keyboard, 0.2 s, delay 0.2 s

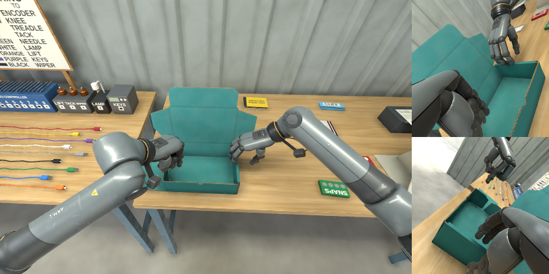R 130 530 398, -14 99 1, -99 -14 5, 44, tips 16 17 123, 26 75 125, 6 79 129, -15 76 121. L -88 474 348, 10 98 15, -59 18 -79, 0, tips 24 -43 81, 23 -47 124, 6 -44 75, -13 -40 67. Base. Head 0 46. Camera 626, 0 72 69, 100 0 0

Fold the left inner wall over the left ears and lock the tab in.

R> a40 f8 w7 k1 l3 x1 middle 0 -1 0 L> a31 f1 w8 k1 e7 j1
